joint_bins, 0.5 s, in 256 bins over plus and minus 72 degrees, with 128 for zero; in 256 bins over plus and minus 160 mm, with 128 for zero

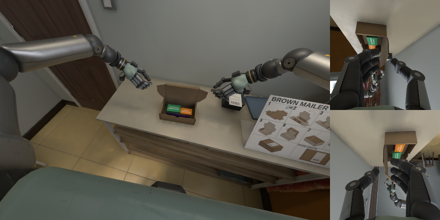R joints 96 49 -103 81 -47 37 -43, 650 -177 1005, 12 71 -70, -99 6 -10, 26, tips 0 -23 145, 23 21 147, 0 21 146, -23 20 146. L joints 104 51 -115 82 -38 42 -38, 648 206 1005, 13 -70 -70, 99 10 8, 26, tips 0 23 145, 23 -21 147, 0 -21 147, -23 -20 147. Torso joints 727. Base. Head 10 52. Camera 129 13 1446, 60 11 -79, 17 -99 0

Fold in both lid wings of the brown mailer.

131 116 122 117 121 133 123 53 128 128 128 128 128 128 128 128 128 128 128 128 130 117 123 118 122 133 124 53 128 128 128 128 128 128 128 128 128 128 128 128 128 128 128 128 128 128
